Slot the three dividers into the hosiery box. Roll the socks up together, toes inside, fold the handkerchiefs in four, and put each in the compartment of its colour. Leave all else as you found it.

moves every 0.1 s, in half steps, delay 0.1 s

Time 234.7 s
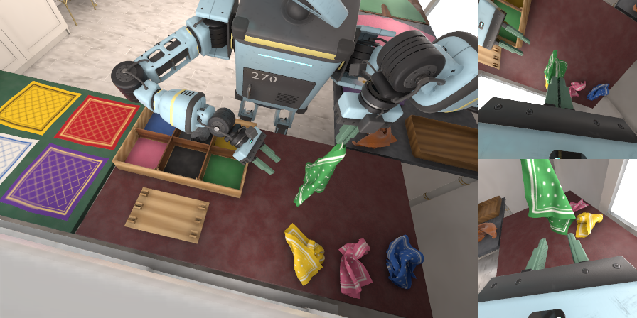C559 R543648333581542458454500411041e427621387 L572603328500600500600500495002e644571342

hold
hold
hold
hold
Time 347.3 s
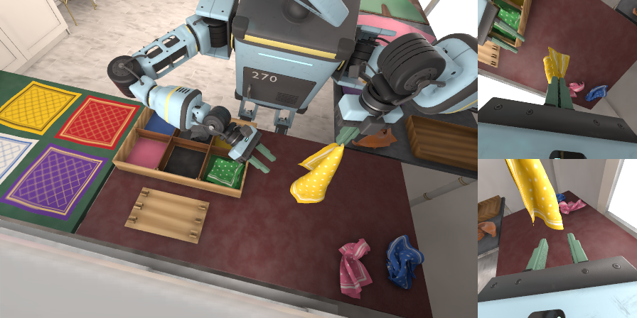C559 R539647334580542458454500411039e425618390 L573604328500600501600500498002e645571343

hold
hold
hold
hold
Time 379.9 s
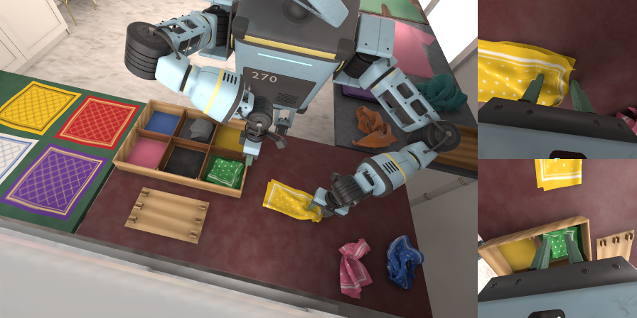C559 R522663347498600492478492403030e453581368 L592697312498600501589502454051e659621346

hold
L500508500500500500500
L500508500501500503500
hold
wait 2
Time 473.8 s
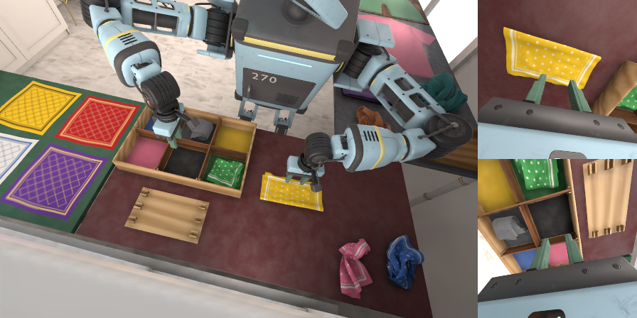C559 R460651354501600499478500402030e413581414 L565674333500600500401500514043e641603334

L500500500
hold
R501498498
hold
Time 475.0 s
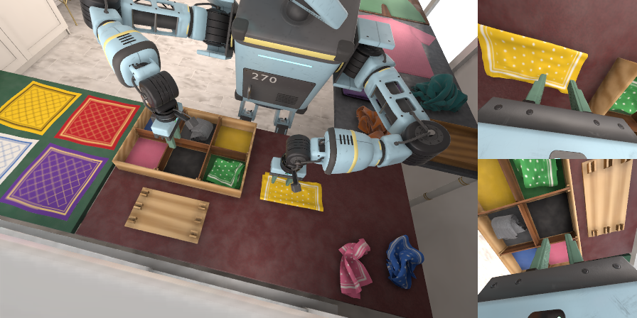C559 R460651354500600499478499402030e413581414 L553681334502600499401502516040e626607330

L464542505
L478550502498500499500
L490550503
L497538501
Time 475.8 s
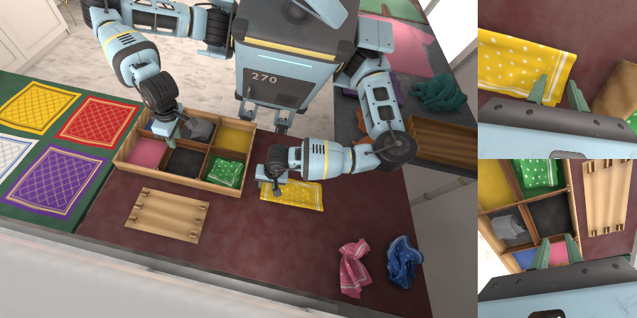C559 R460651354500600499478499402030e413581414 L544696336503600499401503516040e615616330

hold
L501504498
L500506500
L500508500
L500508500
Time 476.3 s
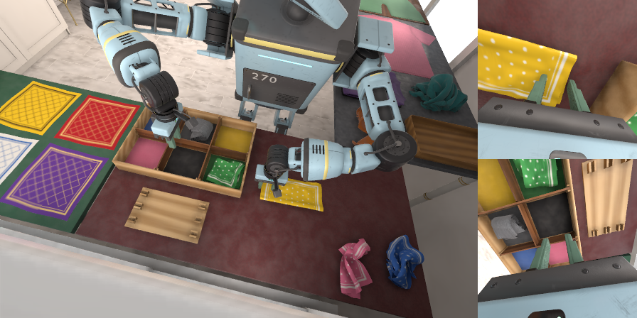C559 R460651354500600499478499402030e412581414 L544697336503600499401503516040e615617330

L500508500
L500510500
hold
L500508500
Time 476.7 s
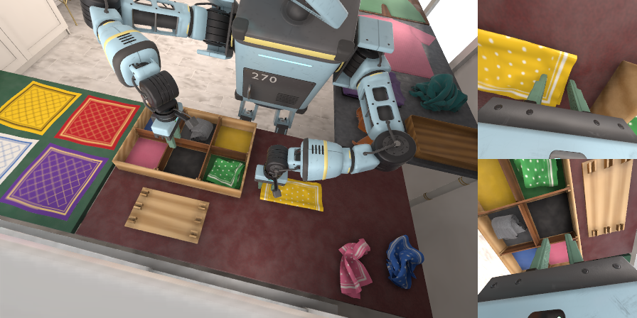C559 R460651354500600499478499402030e413581414 L544697336503600499401503516040e615617330

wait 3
L502506501500500500496
L503506499
L504508500500500500494
L507506498
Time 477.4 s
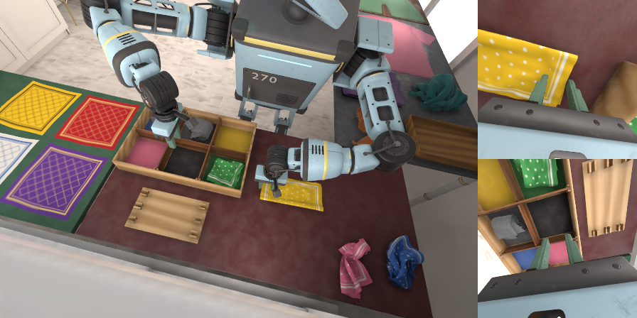C559 R460651354500600499478500402030e412582414 L544697336503600499401503516037e615617330

L504506500500500500496
L506508500
L504508500500500500496
L507508498
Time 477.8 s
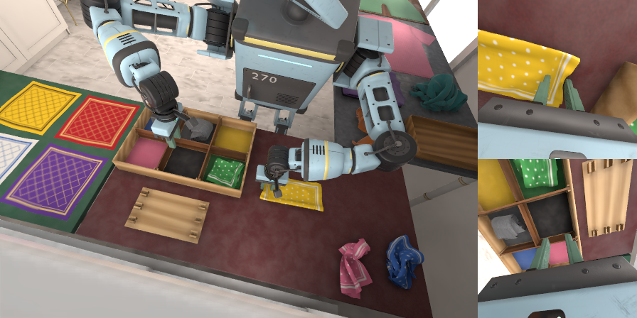C559 R460651354500600499478499402030e412581414 L545697335503600499401504516027e616617330

L506508500500500500496
L507506498
L507508498500500500496
L507508498501500498500
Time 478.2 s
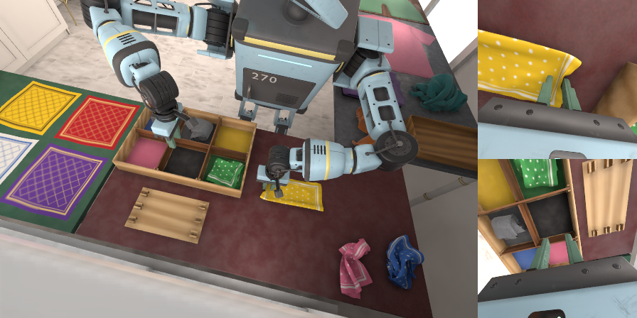C559 R460651354500600499478499402030e412582414 L546697335504600499401504516019e616617330

L506508500501500498496
L509506499
L507508498501500498497
L507508498499500497500
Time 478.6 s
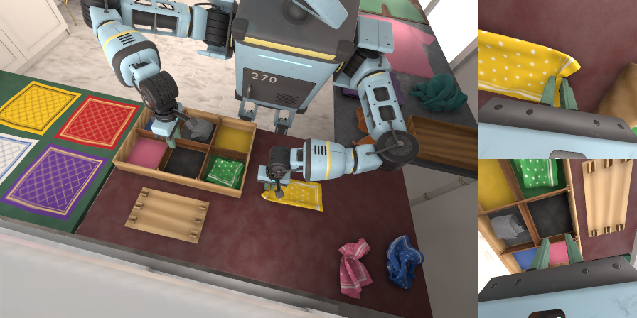C559 R460651354500600499478499402030e412582414 L547697335504600499401505516012e617617330

L509508499499500497497
L509508499
L509508499500500496497
L509508499
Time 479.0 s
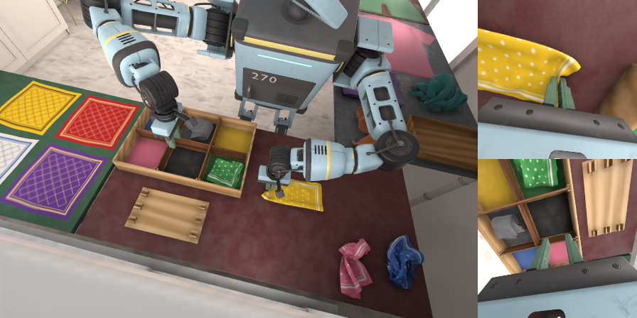C559 R460651354500600499478499402030e412581414 L548697335505600498402506516005e617617330

L506508500501500498500
hold
hold
L504508500501500498504
hold
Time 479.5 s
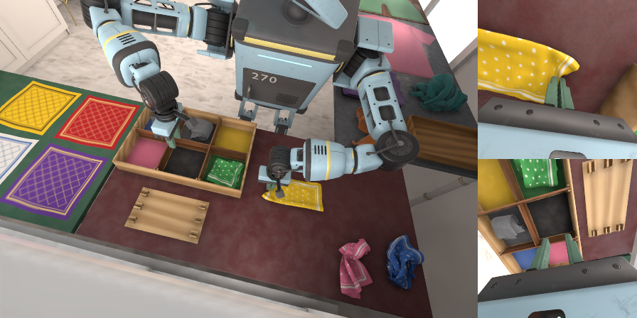C559 R460651354500600499478499402030e412581414 L548697335506600498402507517003e617616330

hold
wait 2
L504498500501500503500
L509494499500500504500
L511486498501500509500
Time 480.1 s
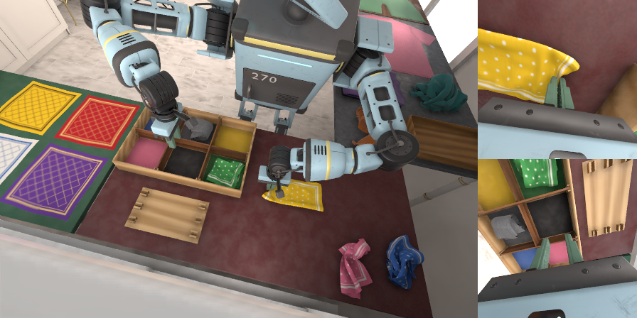C559 R460651354500600499478500402030e413582414 L548697335506600499402506517004e617616330

L513478499502500511500
L513474499502500511500
L513476499503500510500
L512476496503500510500
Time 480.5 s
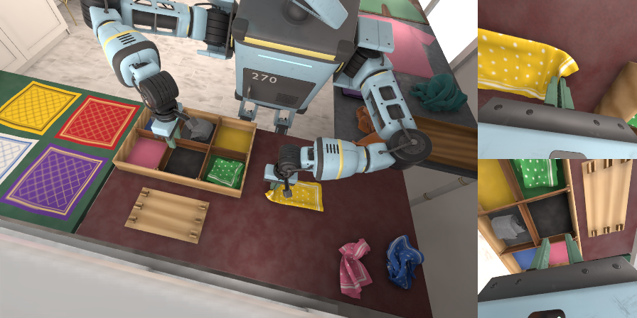C559 R460651354500600499478499402030e413581414 L551693335499600500401499517004e625615331

L514476497502500511500
L514476497502500511500
L513476499503500510500
L511480500502500507500
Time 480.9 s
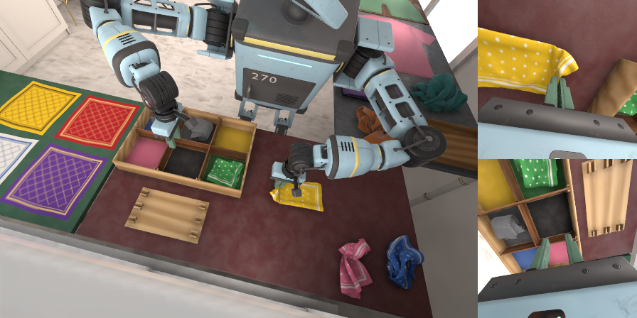C559 R460651354500600499478499402030e412582414 L554687334491600501402491517004e633613333

L509488499500500504500
L505494498501500503500
L501498498
hold
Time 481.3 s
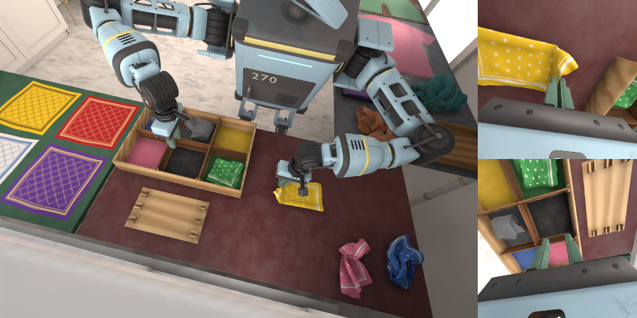C559 R460651354500600499478499402030e412582414 L556684334487599502402486517004e638611334

hold
L506496500500500504500
L513490499501500509500
L520482497502500511500
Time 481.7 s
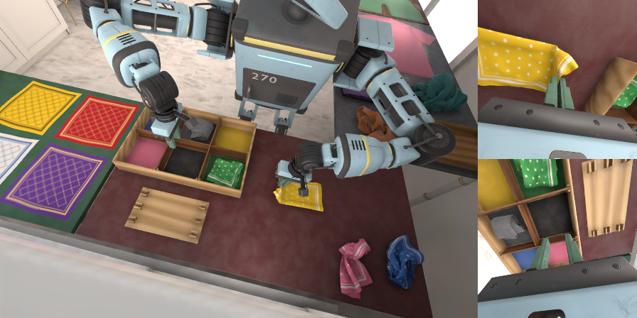C559 R460651354500600499478500402030e412581414 L556684334486599502402485517004e639611334

L527478496503500514500
L530476494502498516500
L532478495502498516500
L534484496504500519500
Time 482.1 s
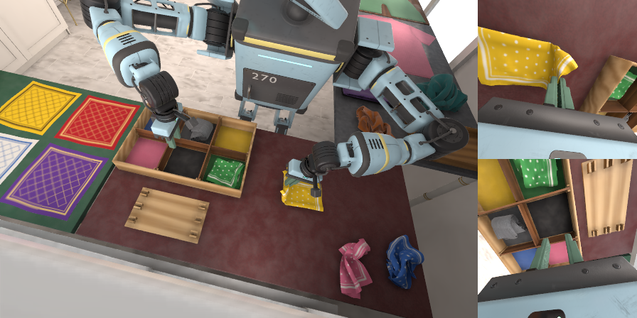C559 R460651354500600499478499402030e412582414 L562679333476597504404475516004e650610339

L534492494504502519500
L536498495504500519500
L537500493502500516500e551498539
L537504493502500516500
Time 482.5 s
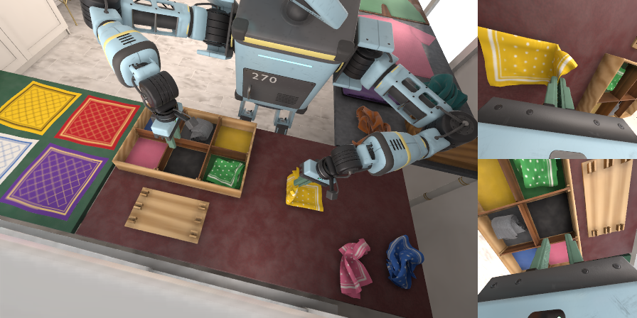C559 R460651354501600499478499402030e412582414 L569677332462592506409462515004e663611347

L537506493502500518500
L536510495504500519500
L534514494504500517500
L532520495502500516500
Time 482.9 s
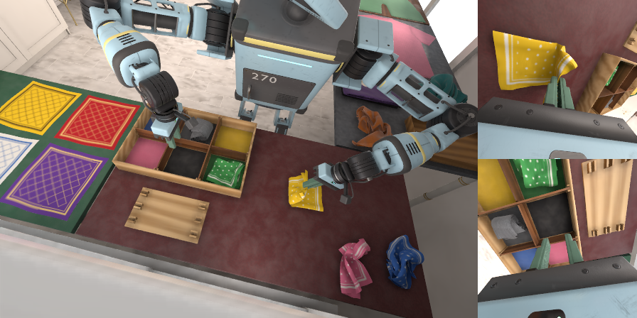C559 R460651354501600499478499402030e412582414 L577678330451587508415450514004e672612356

L529522496502500516500
L529522496502500516500
L530524494502500516500
L527526496502500516500
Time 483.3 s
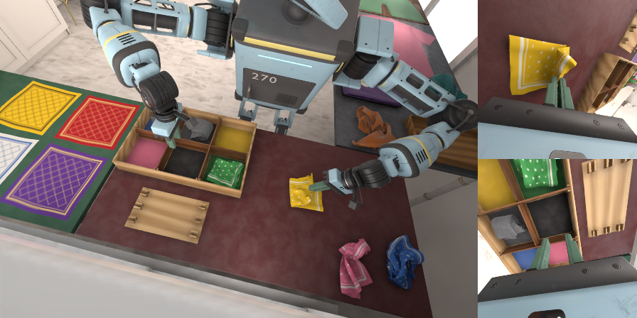C559 R460651354500600499478499402030e412582414 L583682329440580510421439513004e678614363

L525528497502500516500
L522530498502500516500
L518530498501500513500
L514526497502500511500
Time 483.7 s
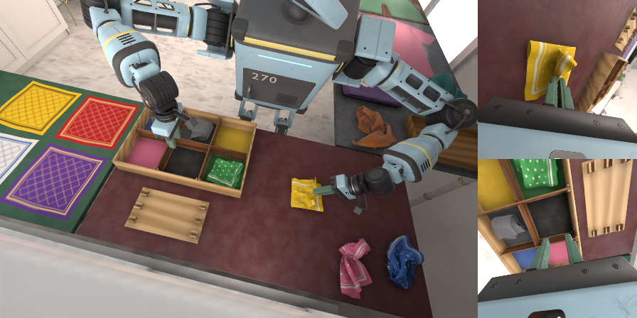C559 R460651354500600499478499402030e412582414 L589688328431571512430430512004e680617367

L511520498502500507500e502522511
L506510500500500504500e502518511
hold
hold
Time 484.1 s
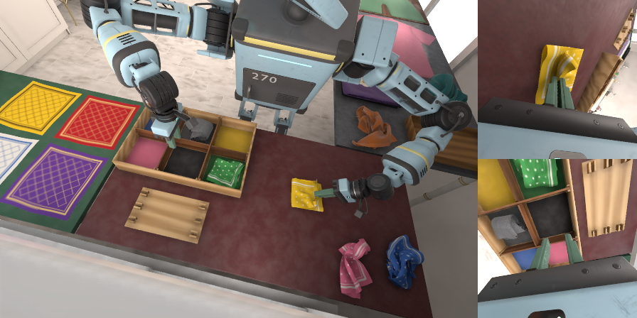C559 R460651354500600499478499402030e413581414 L591692328427567512434426511004e681621369

hold
hold
L493496502500500500517
L491492501501500498521
L505494498
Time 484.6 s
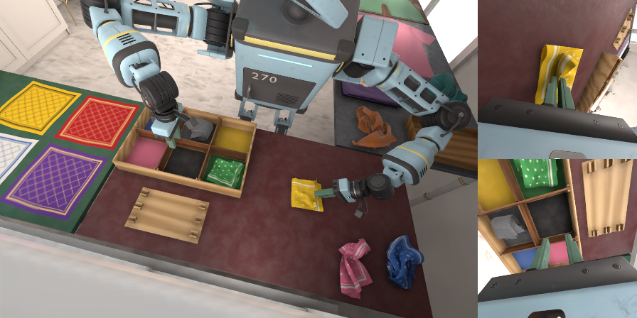C559 R460651354500600499478500402030e413581414 L591692328426567512434425511013e681621369

L523498496e508506514
L532502495e511520526
L534504494e509532531
L534504494e507534533
